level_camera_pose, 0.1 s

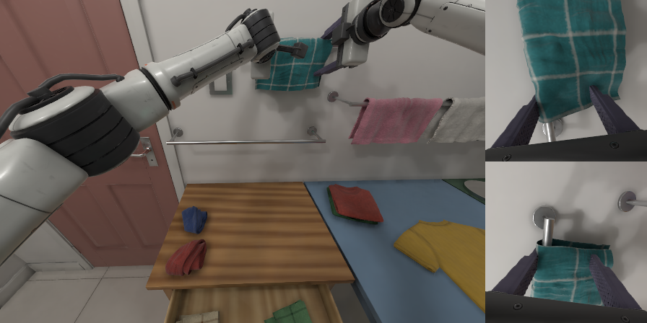R 247 -9 614, -11 31 95, 1 95 -31, 80. L 68 -10 617, 15 10 98, 0 99 -10, 79. Base. Head 0 32. Camera 1358, 0 53 85, 100 0 0
R562498404489531595501595469080 L517498404515510598500599490079 B500500500 E500500

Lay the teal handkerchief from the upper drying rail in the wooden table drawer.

R562498402489531594501595469079 L517498403515510598500599490078 E500501
